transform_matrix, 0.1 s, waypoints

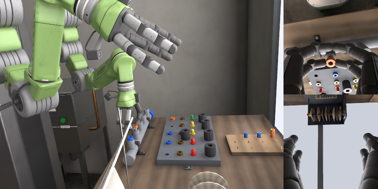R 567 -362 367, 82 0 -57, 0 100 0, 126, tips 18 -74 147, 18 74 147, -18 74 147, -18 -74 147. L 373 -12 63, 0 0 -100, 17 99 0, 0, tips 18 9 130, 18 -4 130, -18 -15 130, -18 16 130. Base. Camera 613 -794 409, -22 94 -26, 97 20 -10
right matrix: -0.573 0.001 0.819 0.567 -0.001 1.000 -0.002 -0.362 -0.819 -0.002 -0.573 0.367; gripper: 0.126; thumb: 0.018 -0.074 0.147; index: 0.018 0.074 0.147; middle: -0.018 0.074 0.147; ring: -0.018 -0.074 0.147
left matrix: -0.986 0.167 -0.003 0.373 0.167 0.986 0.001 -0.012 0.003 0.001 -1.000 0.063; gripper: 0.000; thumb: 0.018 0.009 0.130; index: 0.018 -0.004 0.130; middle: -0.018 -0.015 0.130; ring: -0.018 0.016 0.130
base: 0.000 0.000 0.000

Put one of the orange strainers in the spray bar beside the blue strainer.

right matrix: -0.573 0.001 0.820 0.568 -0.001 1.000 -0.002 -0.363 -0.820 -0.002 -0.573 0.368
left matrix: -0.988 0.153 -0.003 0.373 0.153 0.988 -0.004 -0.012 0.003 -0.004 -1.000 0.056; gripper: 0.001; thumb: 0.018 0.008 0.129; index: 0.018 -0.002 0.129; middle: -0.018 -0.013 0.130; ring: -0.018 0.013 0.130
